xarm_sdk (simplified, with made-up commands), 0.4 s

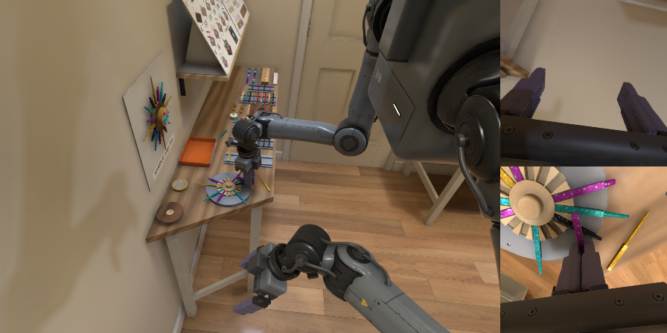R 358 -239 46, -9 4 -100, -45 -89 0, 6. L 330 210 156, 56 0 -83, 0 100 0, 94. Base. Camera 305 520 794, 5 -74 -67, -100 -9 3
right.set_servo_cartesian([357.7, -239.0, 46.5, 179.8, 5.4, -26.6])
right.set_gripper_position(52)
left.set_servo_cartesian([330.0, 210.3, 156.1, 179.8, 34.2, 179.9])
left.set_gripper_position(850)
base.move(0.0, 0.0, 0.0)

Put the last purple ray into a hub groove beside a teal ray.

right.set_servo_cartesian([346.3, -192.0, 41.3, 179.8, 5.5, -22.6])
right.set_gripper_position(0)
left.set_servo_cartesian([330.2, 210.1, 156.1, 179.8, 34.2, 180.0])
base.move(-0.1, -0.1, 0.0)
